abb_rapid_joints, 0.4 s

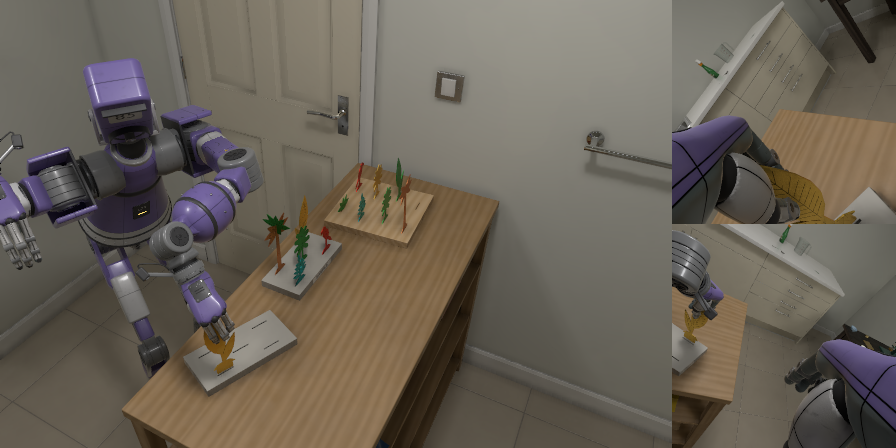R joints 159 77 -70 115 -81 108 -141, 377 -327 357, 0 0 -100, 100 0 0, 96, tips 15 -12 123, 21 106 124, 4 106 125, -13 107 122. L joints 133 -1 -96 66 63 -78 61, 645 -83 147, 8 19 -98, -99 12 -6, 0, tips 15 -39 124, 21 -54 125, 4 -53 126, -12 -47 122. Torso joints 360. Base. Camera 1410 -376 1042, -62 50 -61, 63 78 0
T_ROB_R: MoveAbsJ [158.9,77.5,-70.2,115.2,-80.9,108.3,-140.8], vmax, fine, tool0;
T_ROB_R: g_MoveTo 96.0;
T_ROB_R: Set_thumb [14.9,-12.0,123.1];
T_ROB_R: Set_index [21.1,105.6,124.2];
T_ROB_R: Set_middle [3.9,106.3,125.3];
T_ROB_R: Set_ring [-12.5,106.7,121.6];
T_ROB_L: MoveAbsJ [133.0,-1.0,-96.3,65.7,62.8,-77.9,60.7], vmax, fine, tool0;
T_ROB_L: g_MoveTo 0.0;
T_ROB_L: Set_thumb [15.2,-39.4,124.5];
T_ROB_L: Set_index [21.2,-53.7,125.4];
T_ROB_L: Set_middle [3.6,-52.7,125.7];
T_ROB_L: Set_ring [-12.5,-46.9,122.0];
Set_torso [360.0];
Set_base [0.0,0.0,0.0];

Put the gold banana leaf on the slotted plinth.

T_ROB_L: MoveAbsJ [132.7,-0.6,-96.4,66.4,62.4,-77.8,61.3], vmax, fine, tool0;
T_ROB_L: Set_thumb [14.8,-43.4,123.4];
T_ROB_L: Set_index [21.0,-51.1,124.5];
T_ROB_L: Set_middle [3.7,-51.0,125.0];
